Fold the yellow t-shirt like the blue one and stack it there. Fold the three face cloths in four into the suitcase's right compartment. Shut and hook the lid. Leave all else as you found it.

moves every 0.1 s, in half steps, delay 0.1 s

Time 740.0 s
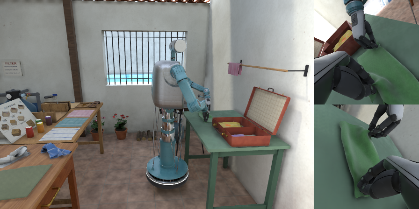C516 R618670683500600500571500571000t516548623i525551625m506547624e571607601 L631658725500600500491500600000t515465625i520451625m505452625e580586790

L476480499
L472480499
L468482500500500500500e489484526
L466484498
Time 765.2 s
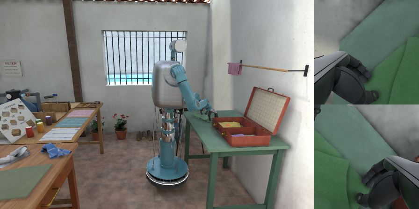C516 R636670687500600500597500523019t516532622i521565624m504567624e572612620 L627670737500600500403500478030t515476624i521430625m504431625e551610783

R500502500t499489503i500507502m500503502
R500500500 L500500500
hold
hold
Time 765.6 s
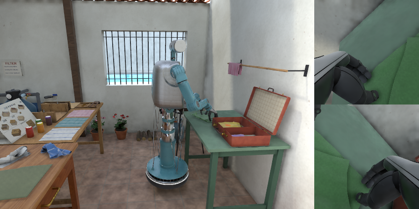C516 R636670687500600500597500523026t515527624i521568625m504568625e572612620 L627670737500600500403500478030t515476624i521430625m504431625e551610783

Rt500498500m500501500
hold
Rt500504500i500498500m500496500 Lt500498500i500502500m500502500
R498502500t500505500i500496500m500494500 L498502500t500496500i500505500m500505500
R496504499i500496500m500494500 L496502499
R494506499t500504500i500496500m500494499 L494504499t500496500i500505500m500505500
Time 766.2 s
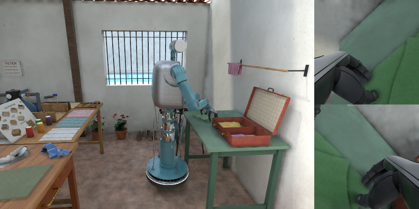C516 R636670687500600500597500523024t515528624i521567625m504566626e572612620 L627670737500600500403500478026t515474624i521432625m504433625e551610783

R496506499t500504500i500496500m500494499 L494504499t500497500i500505500m500505500
R494506499i500496500m500495500 L494504499t500497500i500505500m500505500
R494506497t500504500i500496500m500496500 Lt500497500i500505500m500505500
R494506497t500504500i500496500m500495500 L496504499t500497500i500505500m500505500
